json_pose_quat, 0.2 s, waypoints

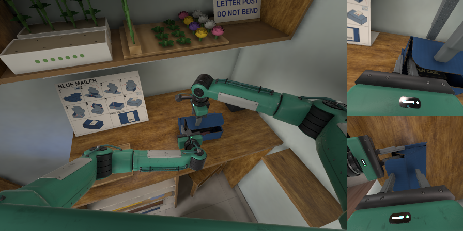R 618 -71 168, 7 2 -100, 97 25 7, 59. L 606 -21 101, 94 24 -26, 25 -97 1, 14. Base. Camera 134 4 744, 65 4 -76, 7 -100 0
{"right": {"position": [0.618, -0.071, 0.168], "rotation": [0.021, 0.611, 0.791, 0.028], "gripper": 0.059}, "left": {"position": [0.606, -0.021, 0.101], "rotation": [0.073, -0.787, -0.104, -0.603], "gripper": 0.014}, "base": [0.000, 0.000, 0.000]}

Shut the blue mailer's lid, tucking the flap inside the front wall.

{"right": {"position": [0.618, -0.072, 0.167], "rotation": [0.021, 0.611, 0.791, 0.029]}, "left": {"rotation": [0.073, -0.787, -0.104, -0.604], "gripper": 0.016}}
